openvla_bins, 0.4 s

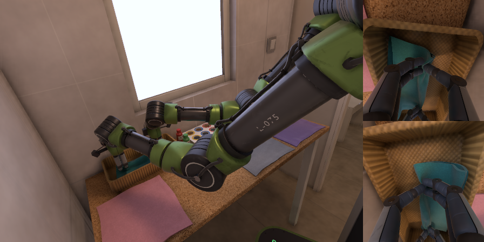R -113 132 811, 8 85 53, 53 41 -74, 0, tips 0 -4 141, 12 6 144, -12 6 144. L -253 189 743, 8 84 53, -53 -41 74, 0, tips 0 9 141, 12 -6 144, -12 -7 144. Base. Camera 517, -13 -88 -45

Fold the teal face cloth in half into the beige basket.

122 128 142 138 122 133 0 128 128 128 128 128 128 128 128 128 121 129 142 139 124 134 0 128 128 128 128 128 128 128 128 128 128 128 128
